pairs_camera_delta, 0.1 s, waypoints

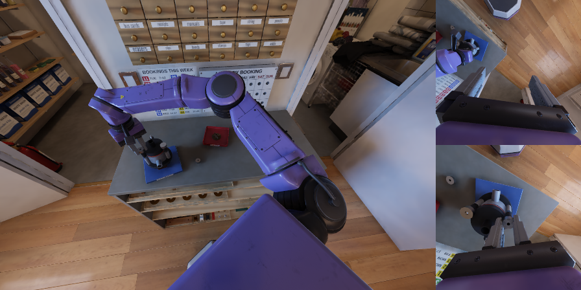R -310 15 578, 0 63 77, -70 55 -45, 23. L -445 -53 233, 0 64 77, -77 49 -41, 94. Base. Head -40 50. Camera 629, 0 -64 -77

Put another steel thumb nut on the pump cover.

R: position x=+0 y=+4 z=+5 grip=-23 | L: position x=+0 y=+0 z=+0 | base forward=+0 left=+0 turn_left=+0.0 | head pan=+0.1 tilt=+0.0
